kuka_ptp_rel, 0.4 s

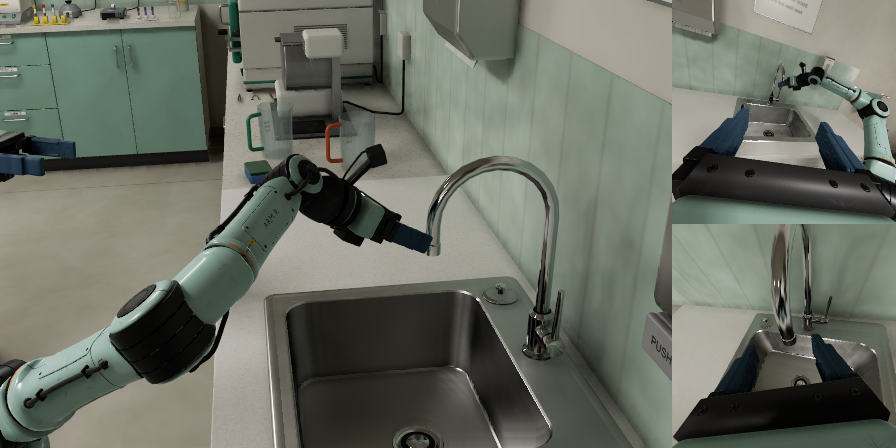R joints -97 -37 -73 92 -97 56 -128, 497 -443 1163, 79 -31 -53, -39 -92 -3, 74. L joints -65 -48 -29 135 16 21 130, 236 70 1254, 48 -87 -7, -87 -49 8, 94. Torso joints 315. Camera -406 -1033 1668, 71 57 -41, 62 -78 -2

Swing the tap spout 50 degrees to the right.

R: PTP_REL {A1 -13.80, A2 -1.60, A3 -10.98, A4 -12.44, A5 -0.61, A6 3.84, A7 -3.26}
L: PTP_REL {A1 -0.03, A2 0.12, A3 0.05, A4 -0.25, A5 0.01, A6 0.10, A7 0.03}
SET_torso({t1 -0.9})
